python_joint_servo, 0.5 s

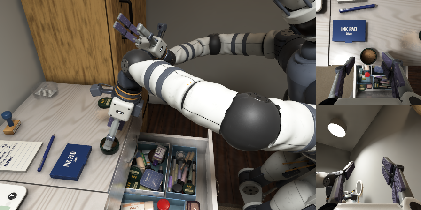R joints 97 36 105 91 72 -40 5, 568 -37 581, 40 58 70, 83 -56 -1, 74. L joints 137 28 71 77 96 73 49, 591 159 346, 34 0 -94, 1 -100 0, 72. Torso joints 357. Camera 409 630 812, 10 -80 -60, -99 -12 1
right.servo_j([1.695, 0.626, 1.840, 1.592, 1.261, -0.703, 0.092])
right.gripper.move(0.074)
left.servo_j([2.395, 0.481, 1.241, 1.340, 1.667, 1.272, 0.855])
left.gripper.move(0.072)
torso.move(0.357)

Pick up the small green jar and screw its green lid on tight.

left.servo_j([2.330, 0.456, 1.221, 1.289, 1.639, 1.212, 0.841])
